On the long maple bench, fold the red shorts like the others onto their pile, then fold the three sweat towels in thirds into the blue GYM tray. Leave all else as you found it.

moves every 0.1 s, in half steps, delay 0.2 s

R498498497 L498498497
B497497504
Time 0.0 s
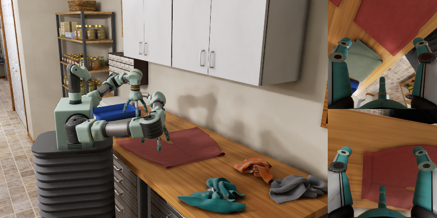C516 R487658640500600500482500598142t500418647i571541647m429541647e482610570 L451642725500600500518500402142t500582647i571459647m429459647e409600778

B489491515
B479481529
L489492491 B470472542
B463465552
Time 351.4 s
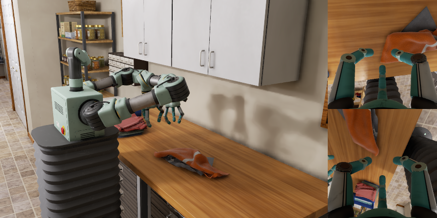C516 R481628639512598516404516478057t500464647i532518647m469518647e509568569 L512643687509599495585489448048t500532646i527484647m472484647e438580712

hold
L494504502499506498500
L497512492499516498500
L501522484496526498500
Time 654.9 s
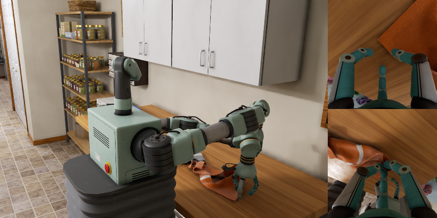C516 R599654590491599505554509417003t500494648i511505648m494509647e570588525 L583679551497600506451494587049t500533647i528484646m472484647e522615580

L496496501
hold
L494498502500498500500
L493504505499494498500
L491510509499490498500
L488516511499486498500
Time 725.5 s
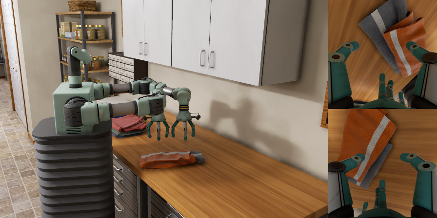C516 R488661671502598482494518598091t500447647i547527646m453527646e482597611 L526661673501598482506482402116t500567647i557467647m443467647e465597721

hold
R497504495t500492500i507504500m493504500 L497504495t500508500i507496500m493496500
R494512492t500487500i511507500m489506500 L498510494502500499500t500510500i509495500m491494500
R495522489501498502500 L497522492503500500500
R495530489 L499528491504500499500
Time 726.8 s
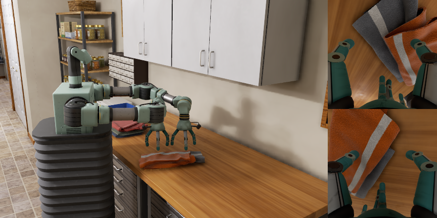C516 R487674668501599484493516598116t500434647i557533646m443533646e483607608 L526674671501599486507486401137t500577647i566462647m434461647e466604717

R497528500 L497528500
R497520500 L496520498
R499510498 L496510498
hold
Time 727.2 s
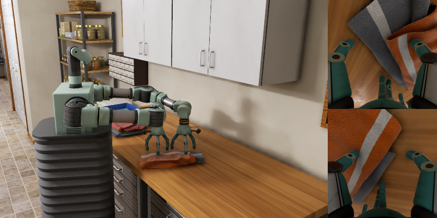C516 R487681668501599484493516599116t500434647i557533646m443533646e483612607 L526681671501599487507487401137t500577647i566462647m434461647e466608716

L497498500
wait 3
R498498497
hold
hold
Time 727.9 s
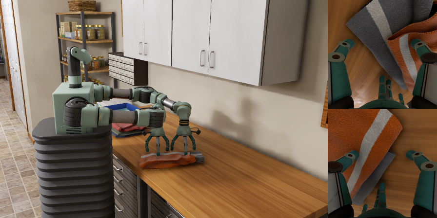C516 R487682668501599484493516599116t500434647i557533646m443533646e483613608 L526682671501599486507486401137t500577646i566462647m434461647e466609716

hold
R498500497 L496500498
R498502497 L496502498
R498504497 L496504498
R499506498t500499500 L497506500
R499506498 L497506500
R499506498 L496506498
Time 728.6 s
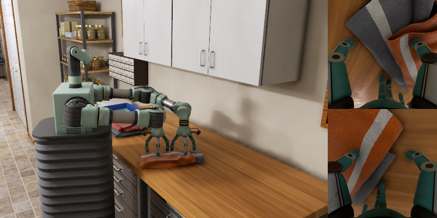C516 R487683668501599484493516599116t500434647i557533646m443533646e483613607 L526683671501599486507486401138t500577646i566462647m434461647e466610716

R498504497 L496506498t500498501
R498504497
L497504500t500497501
hold
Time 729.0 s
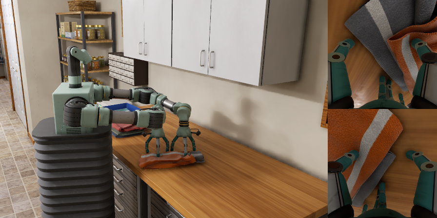C516 R487684668501599484493516598116t500433647i557533646m443533646e482614608 L526684671501599486507486401138t500578646i566462647m434461647e466611716

Lt500496501
hold
hold
Lt500496501
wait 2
R499502496498500501500t500509500i492495500m508496500 L498502497502500499500t500490501i493504500m507505500
R500504493497500500500t500512500i489494500m511494500 L498504494500500500500t500487500i490506500m510506500
R499504491497500500500t500512500i489494500m511494500 L497504492498500501500i490506500m510506500
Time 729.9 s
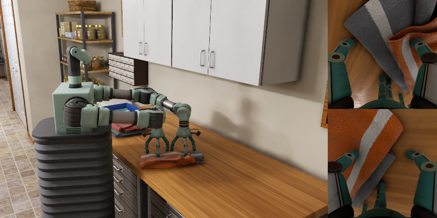C516 R487684668501599484493516598116t500433646i557533646m443533646e482614608 L526684671501599485507485401138t500578646i566462647m434461647e466611716

R499502491499500498500t500499500i489494500m511494500 L497502492t500490501i491505500m510506500
R500500493499500498500t500496500i489494500m511494500 L498502494500500500500t500491501i490506500m510506500
R500500493499500498500t500504501i493496500m507496500 L497502495t500492501i490506500m510506500
R499500491497500500500t500516500i484490497m516490497 L497502495500500500500t500491501i490506500m510506500
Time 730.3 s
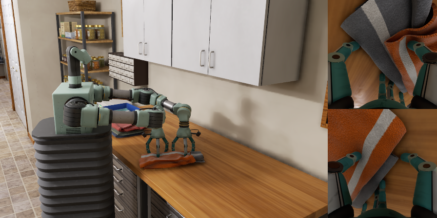C516 R487685666502598481493519598095t500440646i546527646m454527646e482614609 L526685669501599483507483402115t500569646i556468647m445468647e466612715

R498500490t500508500i498498500m502498500 L498500494500500500500t500502500i490506500m510506500
R498500490500500500500t500508500 L497500492t500499500i499501500m501501500
R498500490500500500500t500511500i492495499m509495499 L497500492500500500500t500491500i492505499m508505499
R499500491497500500500t500504501i503502501m498502501 L498502490499500498500t500493500i497502500m503502500
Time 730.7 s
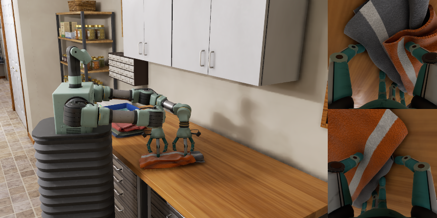C516 R488685665502598478493522597072t500445646i533519645m467519645e482613609 L526685669501598482507482402095t500565647i544475647m456475647e466612715

R499500491t500506501 L498502490t500487500i496502500m504502500
R497500492499500498500t500508499i494497499m506496499 L497500492500500500500t500484500i498501500m502501500
R498502490498500497500t500516498i481489495m518489495 L497500492500500500500t500485500
R498502490496500498500t500505500i502501500m497501500 L497502492500500500500t500494500i494504499m506503499
